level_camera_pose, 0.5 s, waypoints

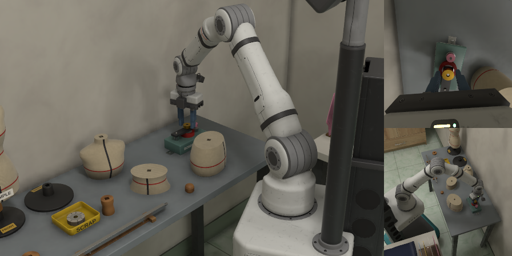R -37 899 1812, 0 100 -1, 86 0 -50, 37. Base. Camera 984, -1 45 89, 100 2 0
R491725703500600499586500450037 B500500500

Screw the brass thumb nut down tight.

R491725703500600499586500450000
